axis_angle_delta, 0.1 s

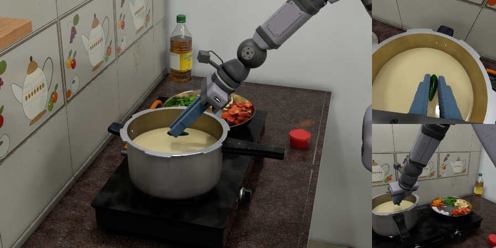R 614 138 258, 64 17 -75, 25 -97 0, 16. Camera 231 1399 940, 24 -86 -45, -96 -27 1

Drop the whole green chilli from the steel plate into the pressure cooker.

position: 0.0 0.2 -0.5; rotation: -0.29 -0.31 -0.91 0.4; gripper: 1.3
